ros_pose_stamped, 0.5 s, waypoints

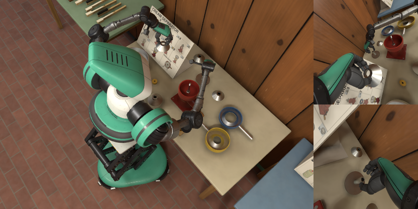R 651 -13 101, -2 1 -100, 87 50 -1, 36, tips 15 21 124, 21 72 126, 4 72 125, -12 73 122, -27 75 109. L 464 195 334, 0 0 -100, -70 71 0, 26, tips 15 -25 124, 22 -67 126, 4 -66 125, -12 -60 122, -28 -62 110. Base. Camera -211 -539 1502, 29 34 -89, 77 -64 1
right_pose: {position: {x: 0.6513, y: -0.0126, z: 0.1010}, orientation: {x: -0.502, y: -0.865, z: 0.001, w: 0.009}}
right_gripper: {position: 0.0361}
right_thumb: {thumb_x: 0.0150, thumb_y: 0.0211, thumb_z: 0.1241}
right_index: {index_x: 0.0209, index_y: 0.0723, index_z: 0.1256}
right_middle: {middle_x: 0.0041, middle_y: 0.0721, middle_z: 0.1254}
right_ring: {ring_x: -0.0124, ring_y: 0.0728, ring_z: 0.1217}
right_little: {little_x: -0.0275, little_y: 0.0750, little_z: 0.1092}
left_pose: {position: {x: 0.4644, y: 0.1951, z: 0.3341}, orientation: {x: -0.378, y: 0.926, z: -0.001, w: 0.002}}
left_gripper: {position: 0.0263}
left_thumb: {thumb_x: 0.0153, thumb_y: -0.0252, thumb_z: 0.1244}
left_index: {index_x: 0.0215, index_y: -0.0668, index_z: 0.1255}
left_middle: {middle_x: 0.0043, middle_y: -0.0662, middle_z: 0.1253}
left_ring: {ring_x: -0.0124, ring_y: -0.0603, ring_z: 0.1218}
left_little: {little_x: -0.0278, little_y: -0.0624, little_z: 0.1096}
base: {forward: 0.0000, left: 0.0000, turn_left: 0.000}

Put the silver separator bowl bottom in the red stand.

right_pose: {position: {x: 0.6572, y: -0.0203, z: 0.0723}, orientation: {x: -0.502, y: -0.865, z: -0.003, w: 0.011}}
right_gripper: {position: 0.0348}
right_thumb: {thumb_x: 0.0150, thumb_y: 0.0221, thumb_z: 0.1240}
right_index: {index_x: 0.0209, index_y: 0.0703, index_z: 0.1257}
right_middle: {middle_x: 0.0041, middle_y: 0.0706, middle_z: 0.1254}
right_ring: {ring_x: -0.0125, ring_y: 0.0712, ring_z: 0.1217}
right_little: {little_x: -0.0274, little_y: 0.0734, little_z: 0.1092}
left_pose: {position: {x: 0.4642, y: 0.1950, z: 0.3344}, orientation: {x: -0.378, y: 0.926, z: -0.001, w: 0.002}}
left_gripper: {position: 0.0115}
left_thumb: {thumb_x: 0.0170, thumb_y: -0.0421, thumb_z: 0.1203}
left_index: {index_x: 0.0206, index_y: -0.0556, index_z: 0.1222}
left_middle: {middle_x: 0.0050, middle_y: -0.0605, middle_z: 0.1234}
left_ring: {ring_x: -0.0124, ring_y: -0.0610, ring_z: 0.1218}
left_little: {little_x: -0.0276, little_y: -0.0631, little_z: 0.1096}
base: {forward: 0.0001, left: 0.0000, turn_left: 0.000}
